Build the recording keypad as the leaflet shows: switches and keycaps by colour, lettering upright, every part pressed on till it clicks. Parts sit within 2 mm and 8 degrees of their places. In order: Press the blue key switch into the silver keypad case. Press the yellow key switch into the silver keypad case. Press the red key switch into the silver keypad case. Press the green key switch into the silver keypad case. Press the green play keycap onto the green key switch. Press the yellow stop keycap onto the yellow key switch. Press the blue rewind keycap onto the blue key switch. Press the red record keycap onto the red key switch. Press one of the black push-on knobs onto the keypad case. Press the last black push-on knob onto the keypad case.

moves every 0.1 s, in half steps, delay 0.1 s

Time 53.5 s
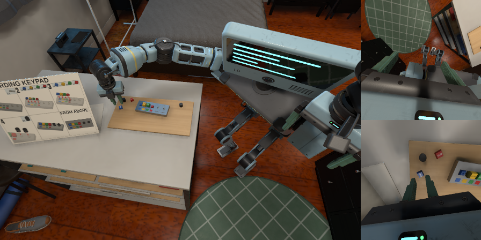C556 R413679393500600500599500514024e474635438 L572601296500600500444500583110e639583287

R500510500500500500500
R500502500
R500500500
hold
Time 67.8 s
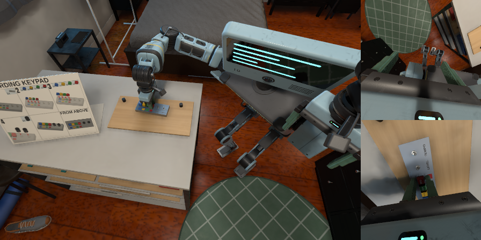C556 R456682390500600500476500403024e480634463 L572601296500600500444500583110e639583287

R498458501500500500503
R489468505
R473490510
R450500518
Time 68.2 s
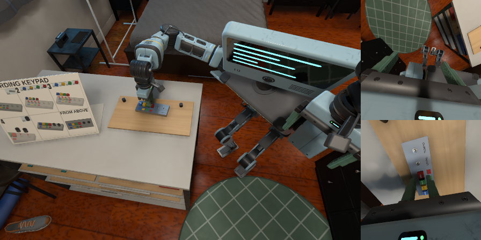C556 R454676391500600500476500403027e480632463 L572601296500600500444500583110e639583287

R431500526e499498496
R422500530
R418500532
R417502530
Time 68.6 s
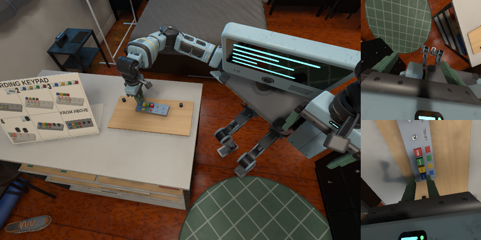C556 R439676396500600500476500403027e479632462 L572601296500600500444500583110e639583288

R417502530
R420500531
R426504529
R442518521
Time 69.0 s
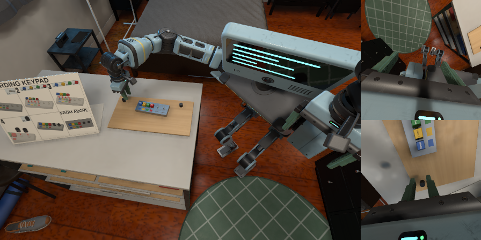C556 R422676403501600500476500403027e477633456 L572601296500600500444500583110e639583288

R463532512
R482530505
R494522502
R500512500
